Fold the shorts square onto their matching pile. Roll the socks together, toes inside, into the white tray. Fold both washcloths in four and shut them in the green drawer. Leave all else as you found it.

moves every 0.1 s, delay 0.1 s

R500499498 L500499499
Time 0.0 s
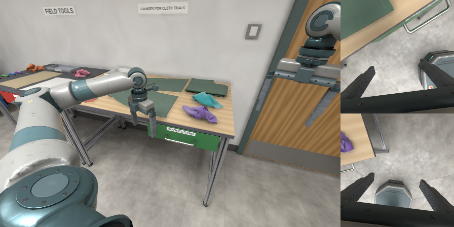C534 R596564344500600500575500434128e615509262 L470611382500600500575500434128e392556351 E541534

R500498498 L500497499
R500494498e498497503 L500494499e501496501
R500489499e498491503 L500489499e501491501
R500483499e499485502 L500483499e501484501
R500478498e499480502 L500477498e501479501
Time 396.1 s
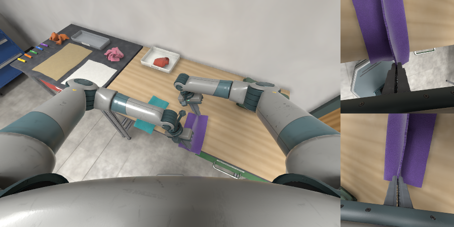C560 R545688358547586482419550530004e581600326 L528688306547587482581450469003e418599326 E500560

R487508502497498490500 L490509501497498490500
R487507503497499491500 L490508501497499491500
R487507503498499491500 L489508502497499491500
R487507503498499492500 L489507502497499491500
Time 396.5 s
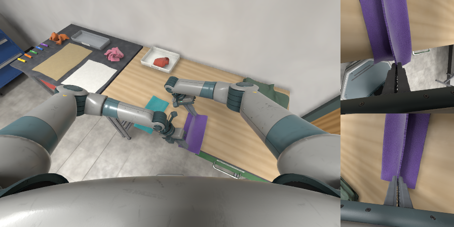C560 R542690359556580479424559527004e565602327 L525690307555581480576441472003e410601322 E500560

R488507502498499492500 L490506501497499492500e486497496
R489505502498499493500 L491505501497499493500e490496498
R491504502498499494500 L493504501498499494500e492496499
R494502501499499496500 L494504501499499495500
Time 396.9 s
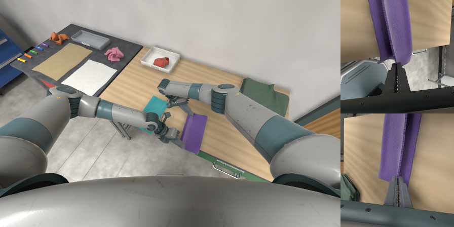C560 R537693361564574477431568524004e550603325 L521693308563574477570433476003e405600321 E500560

R496501501500499497500 L496502501
R498500500
hold
hold
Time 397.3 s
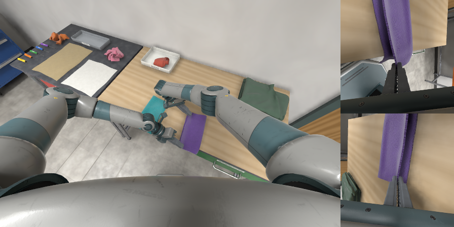C560 R536694361566572477432570524004e545604324 L520694308565572478568431476003e404600320 E500560

hold
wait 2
L502499498
R502499498 L502499497
hold
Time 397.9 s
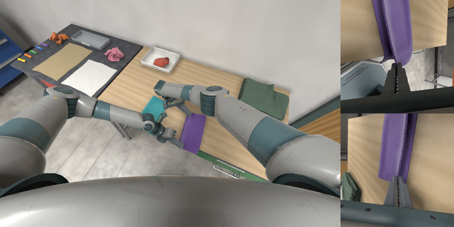C560 R536694361566572478432570524004e545604324 L520694308565572478568431476003e404600320 E500560

hold
hold
R501499499500500500504 L501499498500500500510
L501499498500500500504
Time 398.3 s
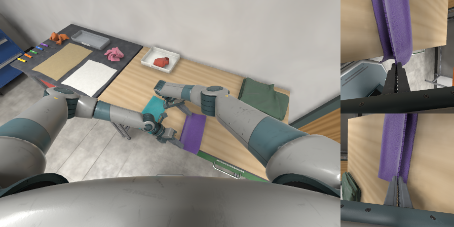C560 R536694361566572478432570524006e545604324 L520694308565572478568431476009e404600320 E500560

R501498499500500500509 L501498499
L500498499500500500506
R500496499500500500507 L500497499500500500511
R500495499 L499497499
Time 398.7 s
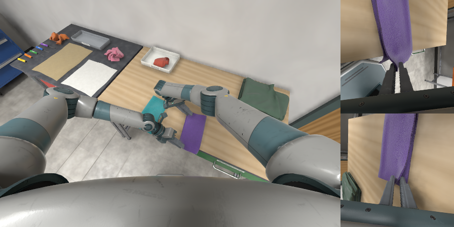C560 R536694361566572477432570523022e545604324 L520694308565572478568431476016e404600320 E500560

R499495499500500501503 L498497499500500500503
R498492500 L496495500
R497489500501500502500 L494492500
R495485501502500504500 L491488500
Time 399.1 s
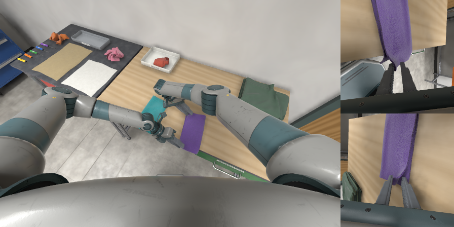C560 R535691362565572478432569523025e546602325 L519692308565572477568431476019e402599320 E500560

R494481501502500506504 L488485501500500500504
R492479502502500507500 L486482502
R491477502502500508500 L485480502
R490478502502500508500 L484481502e484483501
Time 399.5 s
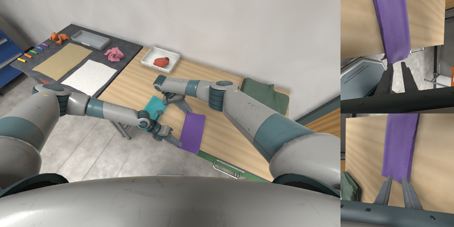C560 R532685363560578480426563525029e554599328 L514687310565572478568431476023e397595320 E500560

R492479502502500507500e515487509 L486482501e486484501
R494484502502500505500e510487508 L489486501e489487501
R496488501501501504500e506488507 L493489499
R498493500
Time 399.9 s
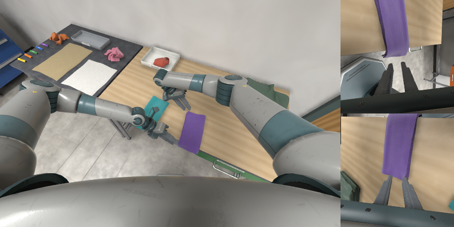C560 R529679364554582482422557526029e560595331 L509682311566572478568431476023e392590320 E500560

hold
R500498499 L500499498
hold
hold
L501499499
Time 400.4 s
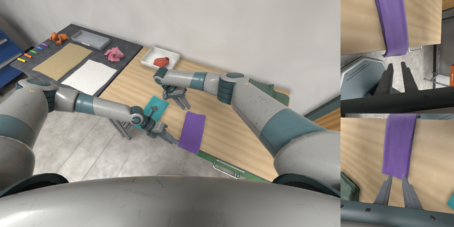C560 R529678364553583481422556527029e560594331 L509681310566572477568431476023e392590320 E500560

hold
B497499496
B489497485
B477495470
B465493456
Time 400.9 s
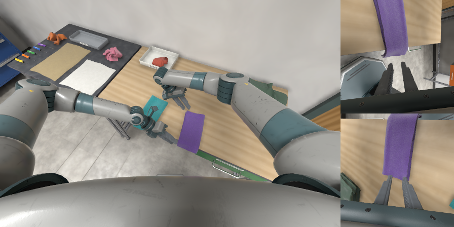C561 R530679363554582481422557527029e564594327 L509681310566572477568430477023e395589318 E500560

B455491444
B449489436
B446489432
B446490431
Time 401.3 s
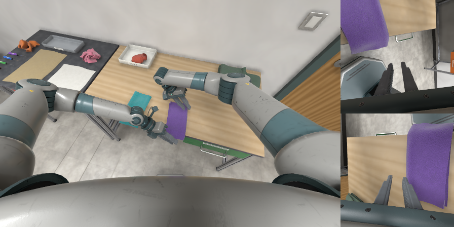C560 R529678363553583482422556527029e564594327 L509681310565572477568431476023e395590320 E500560

B450491435
B456491443
B464492453
B475494467
